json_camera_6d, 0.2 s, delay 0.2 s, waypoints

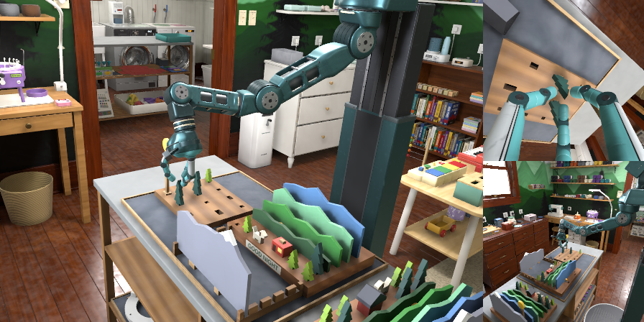R -179 49 1213, -19 83 52, -57 -53 63, 27, tips 0 -21 152, 19 11 152, -19 11 152. Base. Camera 645, 6 -92 -39
{"arm": {"position": [-0.179, 0.049, 1.213], "rotation": [-0.801, 0.176, -0.572, -0.567, -0.528, 0.632], "gripper": 0.027, "thumb": [0.000, -0.021, 0.152], "index": [0.019, 0.011, 0.152], "middle": [-0.019, 0.011, 0.152]}, "base": [0.000, 0.000, 0.000]}

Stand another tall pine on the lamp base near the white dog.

{"arm": {"position": [-0.178, 0.055, 1.216], "rotation": [-0.801, 0.177, -0.571, -0.567, -0.527, 0.632], "gripper": 0.026, "thumb": [0.000, -0.021, 0.152], "index": [0.018, 0.010, 0.152], "middle": [-0.020, 0.011, 0.152]}, "base": [0.000, 0.000, 0.000]}
